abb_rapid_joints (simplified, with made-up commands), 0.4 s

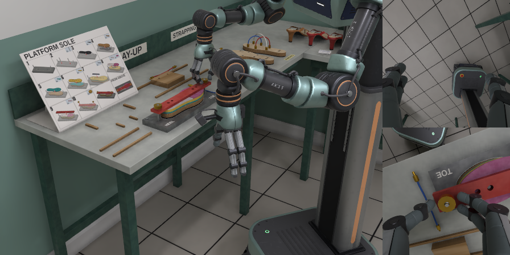R joints -16 39 117 37 -95 -4, 340 -368 888, 0 0 -100, 93 36 0, 36, tips 0 -28 146, 12 26 147, -12 26 147. L joints 25 16 90 16 -115 90, 528 334 972, 0 0 -100, 0 -100 0, 126, tips 0 75 145, 12 -74 147, -12 -74 147. Torso joints 816. Base. Camera 913 1260 1584, -27 -84 -47, -95 31 -2
T_ROB_R: MoveAbsJ [-16.3,39.3,117.0,37.3,-94.8,-4.2], v10, fine, tool0;
T_ROB_R: g_MoveTo 36.5;
T_ROB_R: Set_thumb [0.0,-27.7,145.9];
T_ROB_R: Set_index [11.5,25.9,146.6];
T_ROB_R: Set_middle [-11.5,25.9,147.0];
T_ROB_L: MoveAbsJ [25.1,16.0,90.0,16.0,-115.1,90.0], v10, fine, tool0;
T_ROB_L: g_MoveTo 126.1;
T_ROB_L: Set_thumb [0.0,75.1,145.4];
T_ROB_L: Set_index [11.5,-74.1,146.5];
T_ROB_L: Set_middle [-11.5,-74.1,146.5];
Set_torso [816.4];
Set_base [0.0,0.0,0.0];

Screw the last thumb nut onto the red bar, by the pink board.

T_ROB_R: MoveAbsJ [-16.2,39.2,116.9,37.3,-95.0,-1.7], v10, fine, tool0;
T_ROB_R: g_MoveTo 20.3;
T_ROB_R: Set_thumb [0.0,-18.1,145.9];
T_ROB_R: Set_index [11.5,18.3,146.6];
T_ROB_R: Set_middle [-11.5,16.7,147.0];
Set_base [0.1,0.0,0.0];
